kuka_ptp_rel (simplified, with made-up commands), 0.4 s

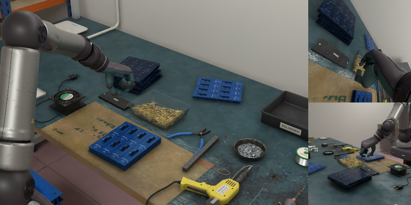R joints -31 33 -1 87 -52 49 63, 602 178 68, 0 -34 -94, 99 -13 5, 4, tips 18 33 107, 18 61 108, 7 44 74, -10 40 66, -22 39 60. Torso joints 475. Base. Camera -263 -746 821, 63 57 -53, 67 -74 -1

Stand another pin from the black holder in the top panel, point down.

PTP_REL {A1 -4.05, A2 11.28, A3 2.17, A4 -15.55, A5 -0.12, A6 7.25, A7 1.10}
